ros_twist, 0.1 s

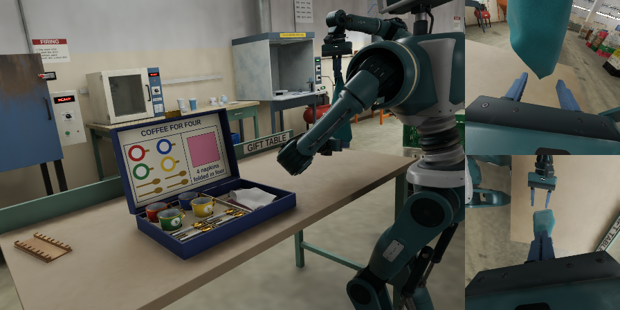R 374 -111 395, 1 0 -100, 93 38 0, 2. L 357 -90 113, 2 -97 -22, -100 -2 0, 58. Base. Camera -374 1139 449, 73 -64 -24, -67 -73 -10

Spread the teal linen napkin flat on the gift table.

right_twist: {linear: {x: 0.000, y: 0.000, z: 0.000}, angular: {x: 0.00, y: 0.00, z: 0.00}}
right_gripper: {position: 0.000}
left_twist: {linear: {x: 0.005, y: -0.072, z: -0.012}, angular: {x: 0.00, y: 0.00, z: 0.00}}
left_gripper: {position: 0.058}
cmd_vel: {linear: {x: 0.000, y: 0.000}, angular: {z: 0.00}}
